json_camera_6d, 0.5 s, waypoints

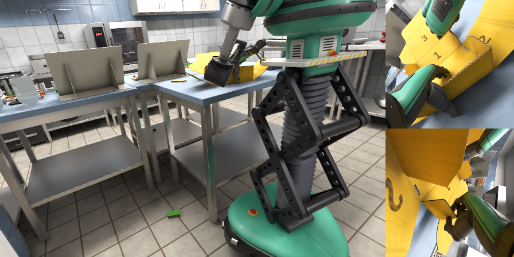R 279 -419 1336, -14 16 98, -94 28 -18, 0, tips 18 37 106, 20 51 108, 7 45 64, -10 41 57, -22 41 52. L 239 -282 1178, 10 91 40, 24 37 -90, 96, tips 16 8 123, 21 -106 124, 5 -100 125, -12 -107 121, -28 -105 102. Base. Camera 1117, -9 -91 -40
{"right": {"position": [0.279, -0.419, 1.336], "rotation": [0.304, 0.947, -0.108, -0.943, 0.283, -0.176], "gripper": 0.000, "thumb": [0.018, 0.037, 0.106], "index": [0.020, 0.051, 0.108], "middle": [0.007, 0.045, 0.064], "ring": [-0.010, 0.041, 0.057], "little": [-0.022, 0.041, 0.052]}, "left": {"position": [0.239, -0.282, 1.178], "rotation": [0.965, -0.188, 0.180, 0.240, 0.371, -0.897], "gripper": 0.096, "thumb": [0.016, 0.008, 0.123], "index": [0.021, -0.106, 0.124], "middle": [0.005, -0.100, 0.125], "ring": [-0.012, -0.107, 0.121], "little": [-0.028, -0.105, 0.102]}, "base": [0.000, 0.000, 0.000]}

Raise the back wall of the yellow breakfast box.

{"right": {"position": [0.298, -0.398, 1.296], "rotation": [0.286, 0.957, -0.051, -0.946, 0.274, -0.175], "gripper": 0.000, "thumb": [0.019, 0.050, 0.100], "index": [0.022, 0.040, 0.101], "middle": [0.007, 0.045, 0.063], "ring": [-0.010, 0.043, 0.056], "little": [-0.021, 0.041, 0.051]}, "left": {"position": [0.239, -0.272, 1.180], "rotation": [0.964, -0.191, 0.183, 0.238, 0.326, -0.915], "gripper": 0.096, "thumb": [0.015, 0.008, 0.123], "index": [0.021, -0.106, 0.124], "middle": [0.003, -0.100, 0.127], "ring": [-0.012, -0.107, 0.122], "little": [-0.028, -0.104, 0.102]}, "base": [0.000, 0.000, 0.000]}
